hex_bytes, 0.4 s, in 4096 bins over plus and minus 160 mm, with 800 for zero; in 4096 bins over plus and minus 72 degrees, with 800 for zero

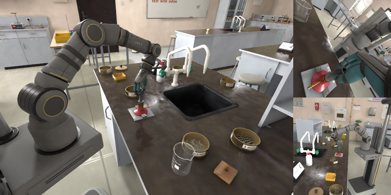R -22 380 667, 0 100 0, -63 0 -78, 15, tips 13 25 105, 20 52 106, 6 52 106. Camera 503, 1 52 85, 100 -2 0

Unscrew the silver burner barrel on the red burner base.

8127FE7DA8037FC377FFF80E8AA7C07F57B67EB7F27C77E1
